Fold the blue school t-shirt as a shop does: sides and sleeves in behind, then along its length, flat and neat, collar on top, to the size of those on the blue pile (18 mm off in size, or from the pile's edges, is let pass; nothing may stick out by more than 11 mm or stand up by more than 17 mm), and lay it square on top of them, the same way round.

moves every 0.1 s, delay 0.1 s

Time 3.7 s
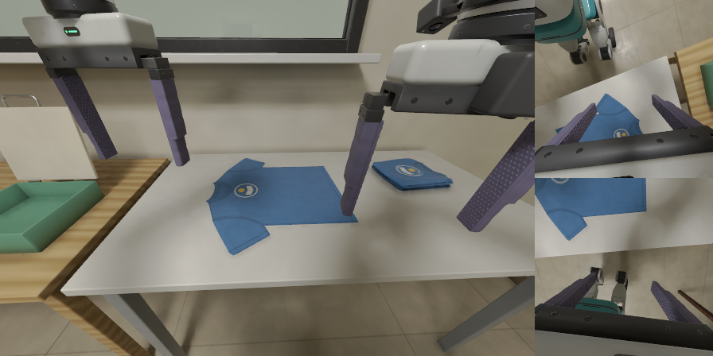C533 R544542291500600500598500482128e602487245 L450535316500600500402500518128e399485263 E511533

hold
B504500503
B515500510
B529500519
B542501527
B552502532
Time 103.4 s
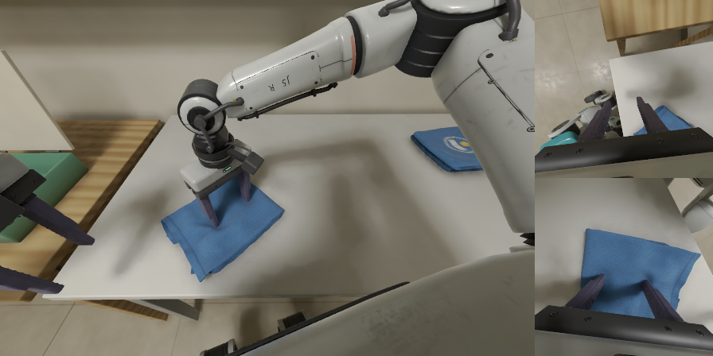C547 R478598311500600500434500425088e550508314 L423577272500600500500500600059e370533224 E482547

R503502499500491500500
R503502499500490500500
R503501498500490499500
R503501498499490499500
R503501498499489500500
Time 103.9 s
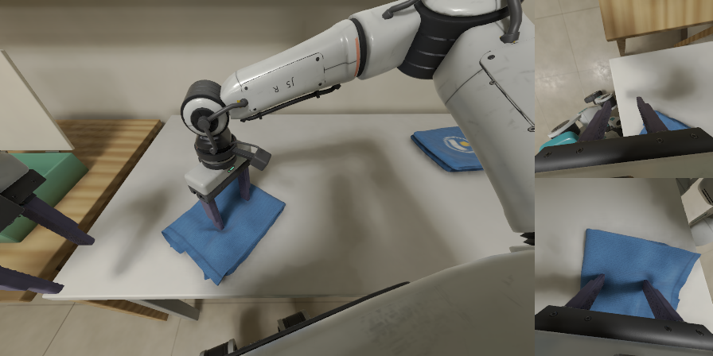C547 R479598311500600500449500414088e551509315 L423577272501600500500500600059e370533224 E482547

R504501498500489500500
R504501497500489500500
R503501496500489500500
R503501496500489500500
R503501497500489500500
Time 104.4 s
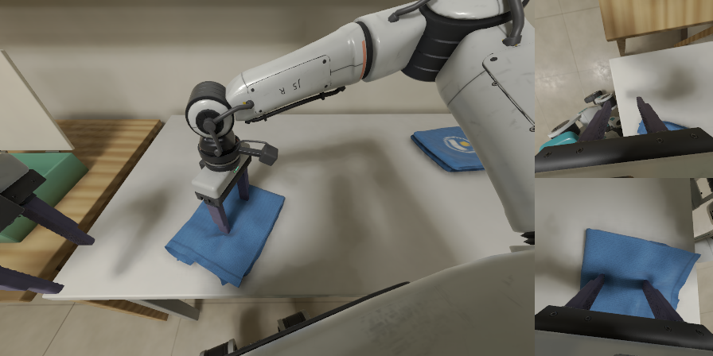C547 R481598309499600500467500406088e553510315 L423577272501600500500500600059e370533224 E482547

R503502496500489499500
R503502495499489499500
R503501494499489500500
R503501494500489500500
R503501493500490500500
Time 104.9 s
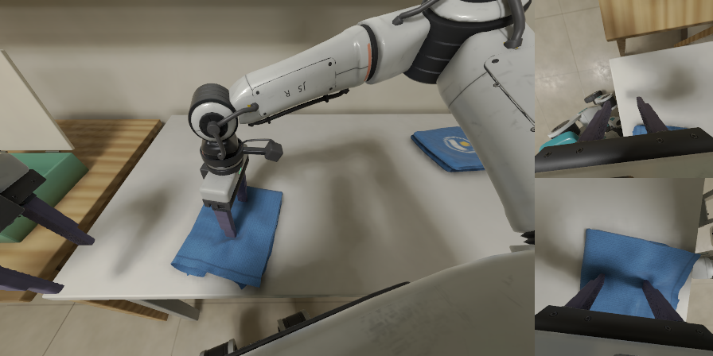C547 R483598307500600500487500401088e554510316 L423577272500600500500500600059e370533224 E482547

R502501493500492500500
R502502493500493500500
R501501492499494500500e498497499
R501501492499496499500e498497499
R501502492500496499500
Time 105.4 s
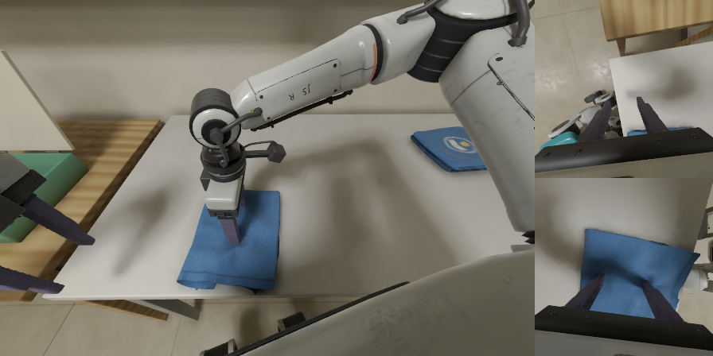C547 R483598303500600500499500400088e554509315 L423577272501600500500500600059e370533224 E482547

R501501491500496500500
R501501491 L500500500
R501501491499498500500
R501501491
R501501492500499500500
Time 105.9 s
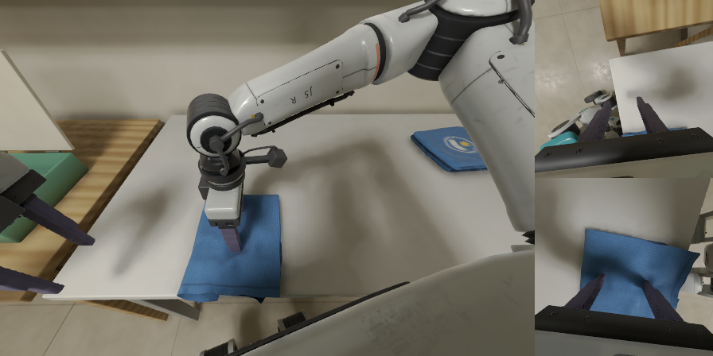C547 R484598298500600500503500400088e554509315 L423577272501600500500500600059e370533224 E482547

R500501494
R500501496
hold
hold
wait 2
E511507
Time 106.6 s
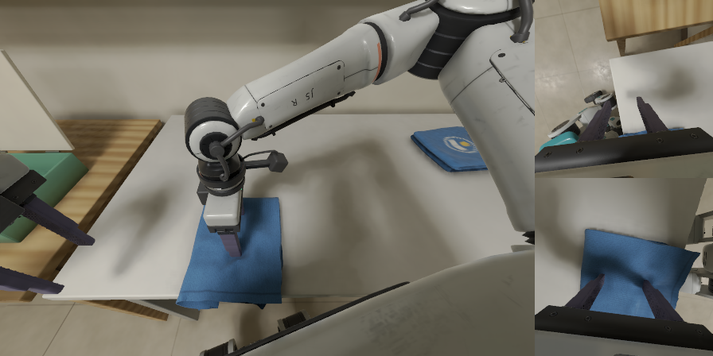C547 R484598297500600500504500400088e553509315 L423577272500600500500500600059e370533224 E482547

E535522
E559537
E569542
E555533
hold
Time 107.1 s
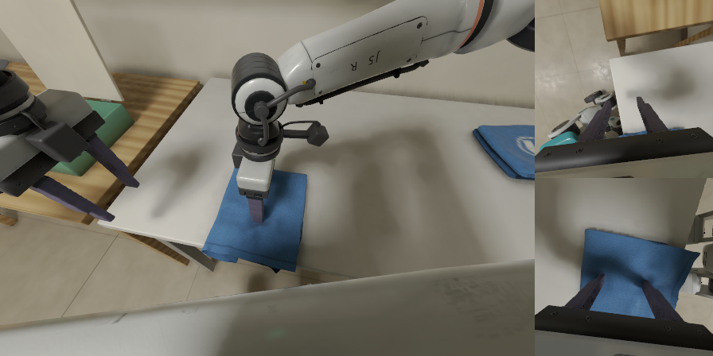C556 R500595301500600500480500402088e572506302 L435574292500600500524500597059e373530257 E496555

hold
hold
hold
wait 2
L500500499500500500504
R500501498 L504501497500500499500
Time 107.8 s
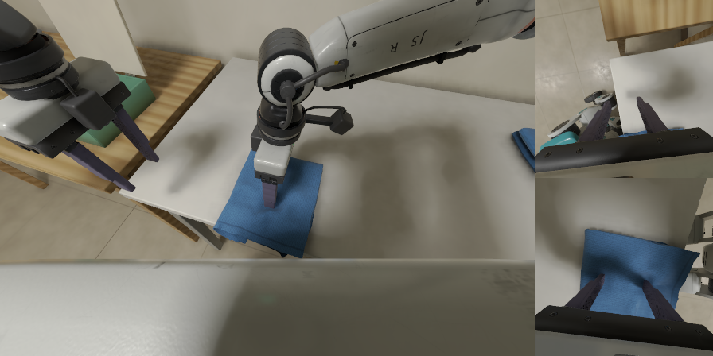C558 R506594301500600500473500404088e577505297 L440573297500600500531500595059e375530267 E500558

L508502494499500498508
R499501497 L512503491499500497500e499497499
R499501496 L514504489499500495505e500498498
R499501495 L514504488498500495500
R499501496 L515505488498500495506
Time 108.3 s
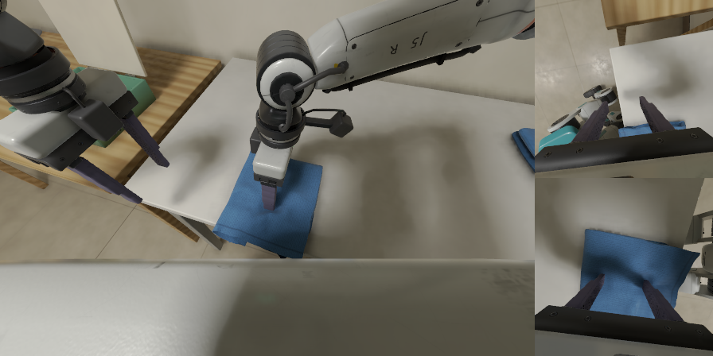C558 R505595300500600500473500404088e577505297 L446575292507600498531500595072e375530267 E500558

R499501496 L517505488498500494500
R498501495 L516504488498500494504
R498501495 L515504488498500495500
R499501496 L514504489498500495503
R499501497 L512503491499500496500
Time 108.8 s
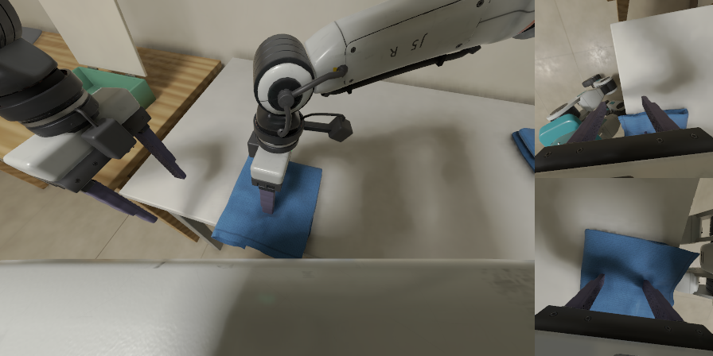C558 R505595298500600500473500404088e576504297 L454577286516599495531500595085e375531267 E500558

R499501497 L510503493499500497500
L506502496499500498500
hold
hold
hold
